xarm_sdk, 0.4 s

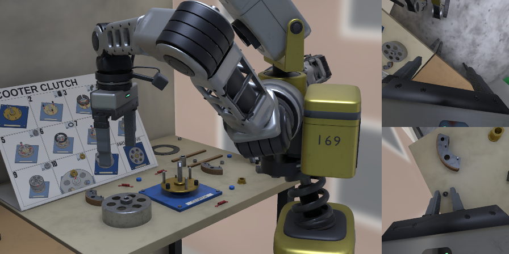R 169 -539 19, -33 33 -88, 71 71 0, 25. L 319 248 297, 0 0 -100, 0 100 0, 110. Base. Camera -77 1138 618, 26 -92 -28, -96 -27 -1
right.set_servo_cartesian([168.8, -539.3, 19.1, 179.9, -28.0, 135.0])
right.set_gripper_position(192)
left.set_servo_cartesian([318.6, 247.7, 296.6, -180.0, 0.0, 180.0])
left.set_gripper_position(850)
base.move(0.0, 0.0, 0.0)

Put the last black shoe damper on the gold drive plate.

right.set_servo_cartesian([168.6, -539.1, 18.5, 179.8, -28.0, 135.1])
right.set_gripper_position(0)
left.set_servo_cartesian([318.7, 247.7, 296.5, -180.0, 0.0, 180.0])
base.move(-0.2, 0.0, 0.0)
